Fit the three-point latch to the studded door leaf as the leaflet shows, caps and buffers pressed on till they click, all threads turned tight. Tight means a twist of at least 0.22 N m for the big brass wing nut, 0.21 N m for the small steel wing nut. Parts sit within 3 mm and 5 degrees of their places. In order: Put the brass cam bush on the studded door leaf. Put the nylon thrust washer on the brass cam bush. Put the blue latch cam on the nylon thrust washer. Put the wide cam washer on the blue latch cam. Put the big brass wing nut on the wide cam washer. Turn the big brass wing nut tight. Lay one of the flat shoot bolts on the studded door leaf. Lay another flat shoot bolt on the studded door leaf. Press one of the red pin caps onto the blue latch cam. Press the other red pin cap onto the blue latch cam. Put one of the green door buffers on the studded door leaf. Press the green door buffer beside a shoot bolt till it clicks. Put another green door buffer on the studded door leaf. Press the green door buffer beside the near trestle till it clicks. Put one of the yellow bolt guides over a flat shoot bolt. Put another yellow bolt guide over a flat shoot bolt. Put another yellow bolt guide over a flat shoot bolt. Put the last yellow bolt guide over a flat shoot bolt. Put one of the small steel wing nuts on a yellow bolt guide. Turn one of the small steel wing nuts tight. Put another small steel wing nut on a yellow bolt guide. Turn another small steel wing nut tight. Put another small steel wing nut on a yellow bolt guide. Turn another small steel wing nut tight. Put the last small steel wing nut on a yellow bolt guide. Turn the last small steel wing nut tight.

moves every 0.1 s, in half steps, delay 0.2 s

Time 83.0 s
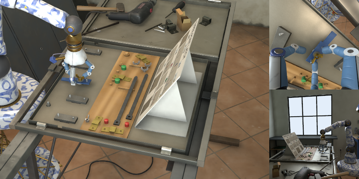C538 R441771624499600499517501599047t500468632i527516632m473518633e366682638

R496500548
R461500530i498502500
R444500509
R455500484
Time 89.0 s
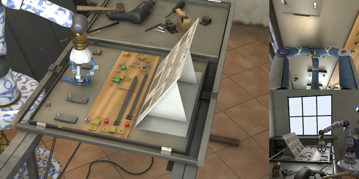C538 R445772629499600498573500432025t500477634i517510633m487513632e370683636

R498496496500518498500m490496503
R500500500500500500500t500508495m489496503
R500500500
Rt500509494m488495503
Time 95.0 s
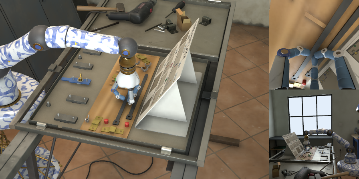C538 R493775596501600503596500473008t500480633i506506631m494506632e413713610

hold
hold
hold
R500494500
R500486500
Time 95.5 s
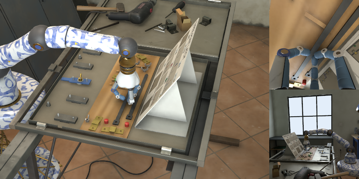C538 R493775596501600503596500473008t500480633i506506631m494506632e413713610

R500476500i494494494m507494493
R500468500
R500462500
R500460500
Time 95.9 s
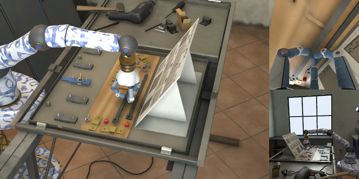C538 R493771596501600503596500473007t500480634i506504630m494504630e414713611

R500468500
R500480500
R500490500
hold
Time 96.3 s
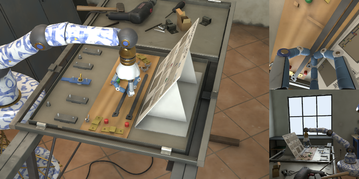C538 R493764596501600503596500473007t500480634i506504630m494504630e415714612

hold
hold
R491500512500500502500
R479500529500500504500e480478501
R466500548500500506500
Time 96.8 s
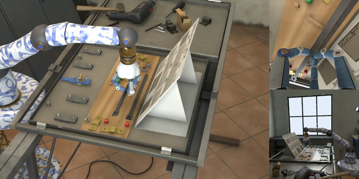C538 R493764596501600503596500473007t500480634i506504630m494504630e415714612

R457502560502500508500
R447504574502500510500
R442504585502498510500
R438500589503498512500
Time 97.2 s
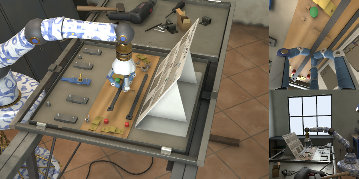C538 R487765604497600503596504473007t500480634i506504630m494504630e409707614

R438498591505500512500
R438498589505500512500
R438498589503500512500
R438498591503500512500
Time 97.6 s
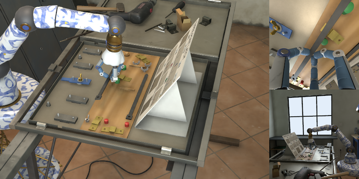C538 R474766622490599504596511474007t500480634i506504630m494504630e400698620

R438498591505500512500
R438496589505500514500
R440496589505500514500
R446498583503500512500
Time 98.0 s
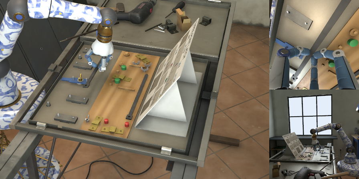C538 R461766641483598505595518474007t500480634i506504630m494504630e393692628

R451500570503500512500
R464508554505500512500
R476518537504500510500
R487522519502500508500
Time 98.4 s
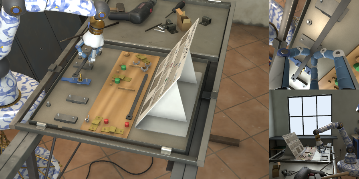C538 R449766657475597507593526474007t500480634i506504630m494504630e388689633

R494518506
R500510500
hold
hold
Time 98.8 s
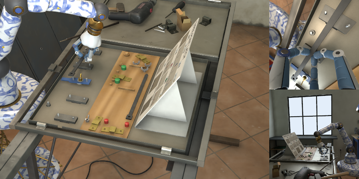C538 R446770662470595508591531474007t500480634i506504630m494504630e390690634

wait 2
R506498500502500500500
R508500502
R506500502502500500500
hold
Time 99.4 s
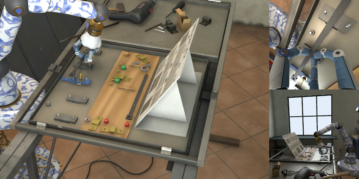C538 R446771662470595509591531474007t500480634i506504630m494504630e391690633

hold
hold
R500504498500500498500
R500506496
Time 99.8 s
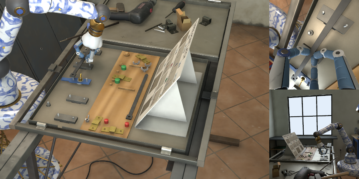C538 R447771662470595510591531475007t500480634i506504630m494504630e391690633

R500506498
R500506500
R500506500
R500506500e502500492
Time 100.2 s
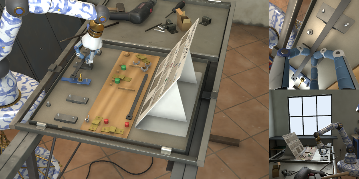C538 R447772662471595510592531475007t500480634i506504630m494504630e391690633

R500506500500500496500
R500506500498500492500
R498508500495500484500
R498508500493500476500
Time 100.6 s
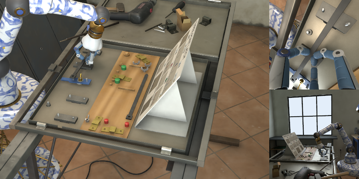C538 R447773662472595509592530475007t500479635i506503629m494503630e391690632

R498508502493500470500t500510493i494498497m506498497
R498510502493500472500
R500510500495500482500
hold
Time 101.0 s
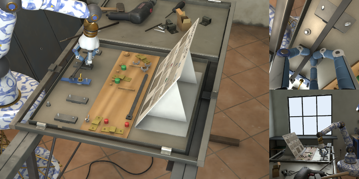C538 R447774662489599504596511474007t500479634i506502628m494503628e380685637

hold
R502508500500500502500
R504506500500500504500
R506506500502500508500
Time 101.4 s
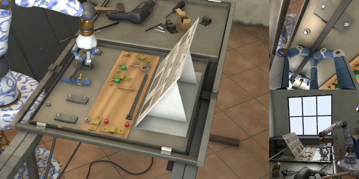C538 R447774662494600503596506474007t500479634i506503628m494503629e379685638

R506506498505500512500
hold
hold
R502504500500500502500
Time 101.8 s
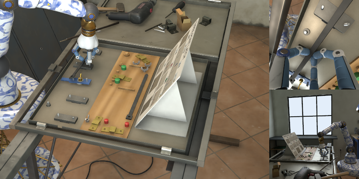C538 R448774662488599505596513474007t500479635i506503629m494503629e382686636

hold
hold
R502504500502500498500i495498497
R502502500500500496500t500507495i499500499m501500499
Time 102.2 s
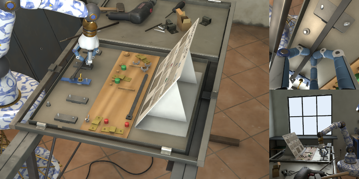C538 R448774662487599504596513474007t500479635i506503629m494503629e383686636

R500502500498500494500t500502497i508505502m493505502
R500500500498500494500t500498499i514509504m487508504
R500500500498500492500t500497499m485509504
R498500500498500490500m487509503
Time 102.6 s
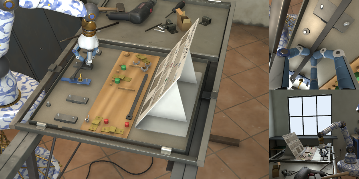C538 R448774662490599503596510474008t500479634i507504629m493504629e381686637

R496500502498500490500i504502501m490508503
R498500502498502490500m493507502
R498500502
R498500502498500498500m497505502
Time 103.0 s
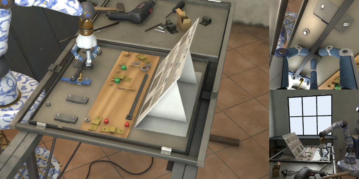C538 R447774662497600501596503473030t500476633i519511633m479511632e377684639

Rm499503502
Rm500502502
Rm501502501
Rm502501501
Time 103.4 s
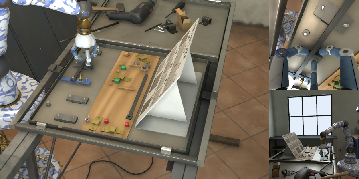C538 R447774663499600500596500473034t500476633i520512633m475514633e375684639

Rm503501500
Rm504501500
Rm504501500
hold
Rt500499500i501501500m503501500
R500504502m502501499
R496508502
R492508502
R490504502
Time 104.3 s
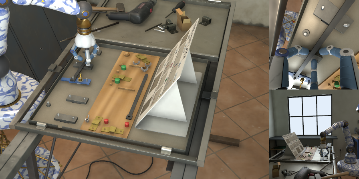C538 R447775663499600500596500473032t500475633i521512633m480512633e375684640

Rm499500500
hold
R502494500m499499500
R502490500
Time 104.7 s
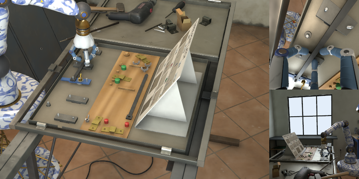C538 R445775663499600500596500473033t500475633i521513633m480513632e374684640

R502486500
R502482498
R502476498
R502470498
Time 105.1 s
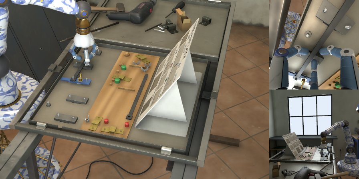C538 R446773663499600500596501473033t500475633i521513633m479512633e373683640

R513472487
R527478473
R546488454
R561494437
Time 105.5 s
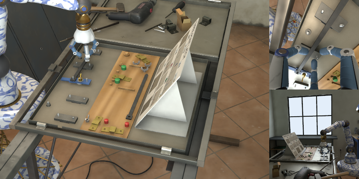C538 R448768661500600500596500473033t500475633i521513633m479512633e374684640

R577500422
R588502412498498498500
R592502408
R592500408e576546451
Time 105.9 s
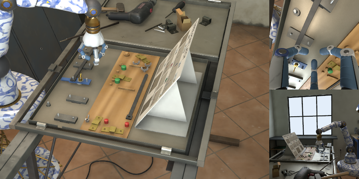C538 R461766648499600500596501473033t500475633i521513633m479512633e386688632

R592500408
R592502408
R592506408
R590510410
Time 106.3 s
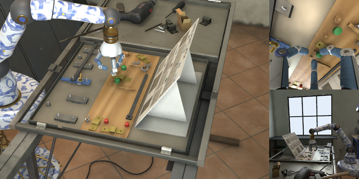C538 R478766631499600500596501474033t500475633i521513633m479512633e398696625

R584518416
R573526427
R556526445
R538520462
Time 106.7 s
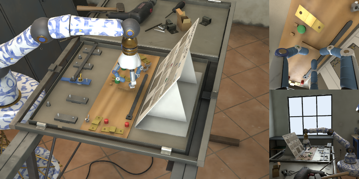C538 R496768613499600500596501474033t500475633i521513633m479512633e417713619

R521510481
hold
R502500500
hold
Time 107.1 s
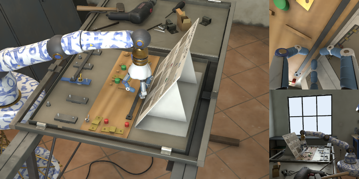C538 R505772604499600500596501474033t500475633i521513633m479512633e428730619

hold
R500504498
R500512496498500500500
R500516496
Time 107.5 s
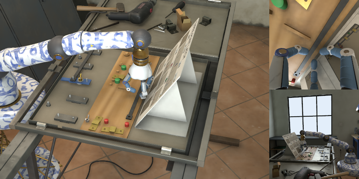C538 R505772604500600500596500474033t500475633i521513633m479512633e428730619

R500518498
R500516500
R500512500
hold
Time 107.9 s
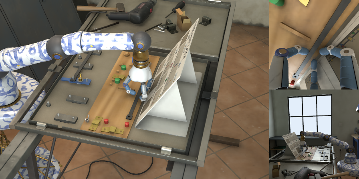C538 R505776603499600499596500474033t500475633i521513633m479512633e427728618

hold
Rt500503500i498498500m502498500
Rt500505500i496497500m504497500
hold
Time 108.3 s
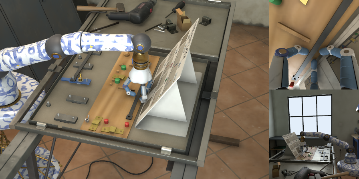C538 R505776604500600499596500474033t500475633i521512632m479512633e427728618

Rt500504500i496498500m504498500
Rt500498500i496498500m504498500
Ri496498500m504498500
Ri496498500m504498500
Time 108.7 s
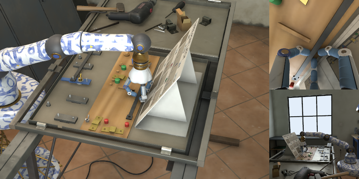C538 R505776604500600499596500474022t500480632i517509632m484509632e427728618

Ri496498500m504498500
Ri496498500m504498500
Ri496498500m504498500
R500502500i496498500m504498500
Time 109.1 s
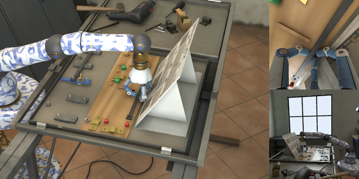C538 R505776603500600499596500474017t500478632i512507632m488507632e427728618

Ri496498500m504497500
Ri496497500m504497500
Rm504497500
Ri496497500m504497500
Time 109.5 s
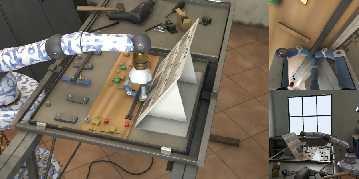C538 R505776603500600499596500474011t500478632i508505632m492505632e427728618

R500502502t500505499i497498498m503498498
Rt500506498i496498496m504498496
Rt500507498i495497496m505497496
R500500500
hold
R500502500
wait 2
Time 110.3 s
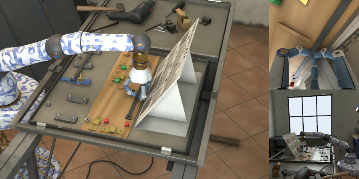C538 R505776604500600499596500474008t500479633i506505633m494505633e427728618

R502502500
hold
hold
hold
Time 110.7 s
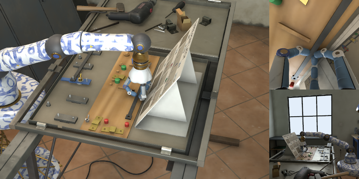C538 R505776604500600499596500474008t500479633i506505633m494505633e427728618

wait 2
R500494500
R500486500
R500476500
R500468500t500506497i495496496m506496495
R500466500i494496495e529548525
